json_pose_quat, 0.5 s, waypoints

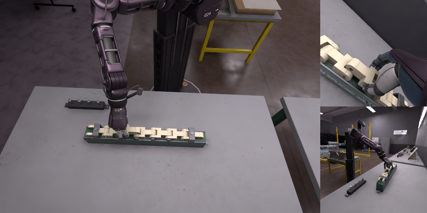R 308 -621 109, 2 2 -100, 78 -62 0, 36, tips 13 15 104, 20 64 105, 5 64 105, -9 36 47, -18 35 43. Base. Camera 596 -697 739, -39 34 -86, 62 79 3
{"arm": {"position": [0.308, -0.621, 0.109], "rotation": [0.005, -0.900, -0.435, -0.014], "gripper": 0.036, "thumb": [0.013, 0.015, 0.104], "index": [0.020, 0.064, 0.105], "middle": [0.005, 0.064, 0.105], "ring": [-0.009, 0.036, 0.047], "little": [-0.018, 0.035, 0.043]}, "base": [0.000, 0.000, 0.000]}

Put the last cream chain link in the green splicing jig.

{"arm": {"position": [0.308, -0.621, 0.091], "rotation": [0.009, -0.901, -0.433, -0.017], "gripper": 0.022, "thumb": [0.014, 0.039, 0.098], "index": [0.019, 0.051, 0.103], "middle": [0.005, 0.052, 0.102], "little": [-0.018, 0.034, 0.043]}}
